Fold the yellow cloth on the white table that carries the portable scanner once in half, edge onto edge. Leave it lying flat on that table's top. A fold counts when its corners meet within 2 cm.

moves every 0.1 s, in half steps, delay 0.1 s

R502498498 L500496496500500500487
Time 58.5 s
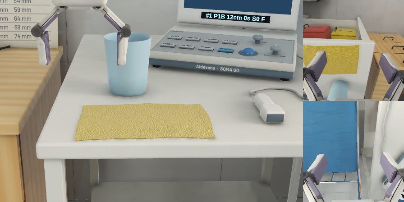C520 R651536489500600500400500496096e654437423 L476549405500600500400500496096e441458344

R502498498 L510498504
L524502513500500500475
L549506531
L569508549
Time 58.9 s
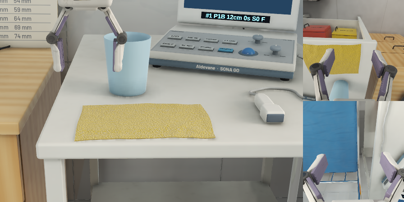C520 R651536489501600500400500496096e654437423 L481550408500600500400500496070e449442360

L583512558500500500487
L589516562
L591522562502500498485
L589524562
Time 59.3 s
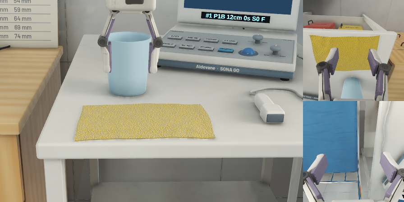C520 R651536489500600500400500496096e654437423 L497553420499600499400499496046e480427394

L587530560504500498485
L585536560
L581544556502502498489
L577554554
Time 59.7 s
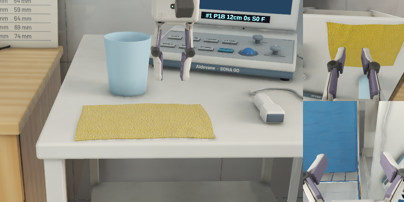C520 R651536489500600500400500496096e654437423 L514561433499600499400499496022e510430412

L565564545
L549572533
L528564517
L512550508
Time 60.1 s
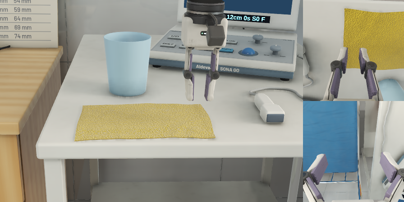C520 R651536489500600500400500496096e654437423 L525574440499600499400499497022e525443420

L502530502
hold
hold
hold
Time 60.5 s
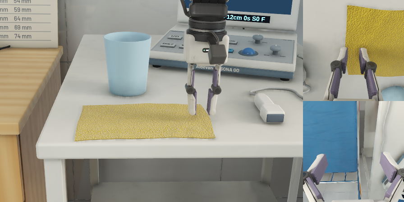C520 R651536489500600500400500496096e654437423 L525578441500600500400500497022e525447422

hold
hold
L498498496
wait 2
L500498496
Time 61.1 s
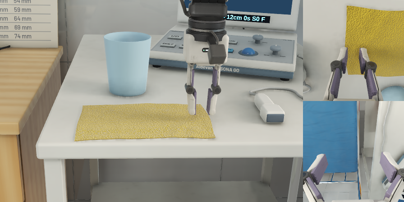C520 R651536489500600500400500496096e654437423 L525578440500600500400500497022e525447422

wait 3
L500502500
L498506502502500500500
L498510502
L498510500
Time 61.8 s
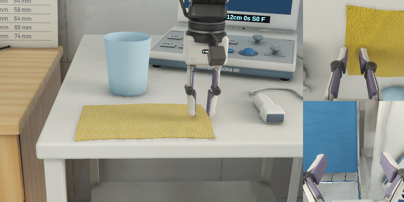C520 R651536489500600500400500496096e654437423 L525579441500600500400500497022e525448422

L498510498
L500510498
L500512498
L500512498
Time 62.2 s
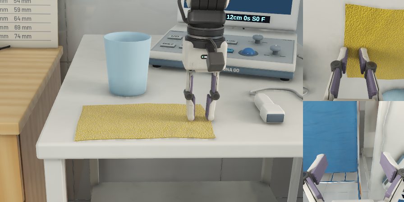C520 R651536489500600500400500496096e654437423 L525582441500600500400500497022e525450423

L500498498
hold
hold
hold
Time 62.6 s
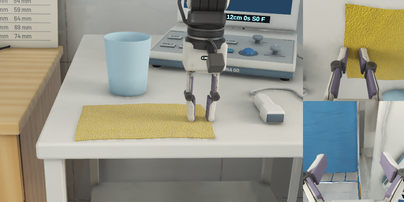C520 R651536489500600500400500496096e654437423 L525581441500600500400500497022e525450423

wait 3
L498502496
L500504496500498500490
L500504496500498500490
L500504498500500500490
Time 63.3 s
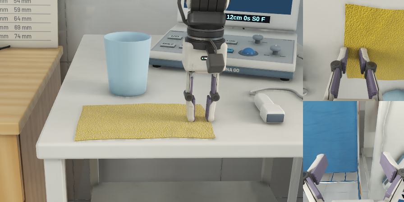C520 R651536489500600500400500496096e654437423 L525582441500600500400500496014e525450423

L498504498500500500494
L498504498500500500495
hold
hold
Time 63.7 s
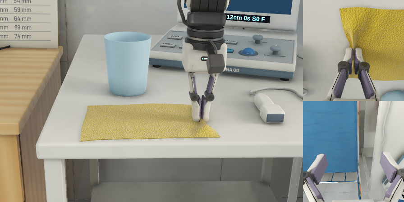C520 R651536489500600500400500496096e654437423 L525582441500600500400500496003e524450423

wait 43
L500502498
L498492498
L494478498
L488464498
L480454496500500498500
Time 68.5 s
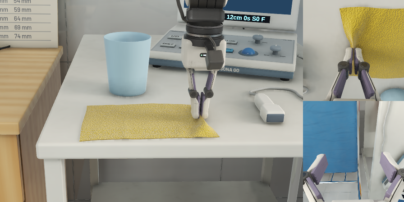C520 R651536489500600500400500496096e654437423 L523578441500600500400500496003e523447422

L470446497500500496500
L460440495500500492500
L450440495500500490500
L444444495500500488500
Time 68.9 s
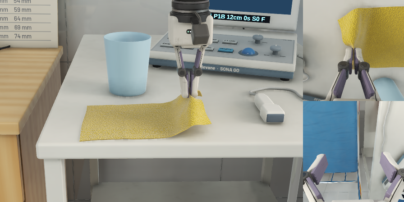C520 R651536489500600500400500496096e654437423 L516567441505600501400505496003e511437416

L440454495502500486500
L440464495502500486500
L448476495500500488500
L458484497500500490500
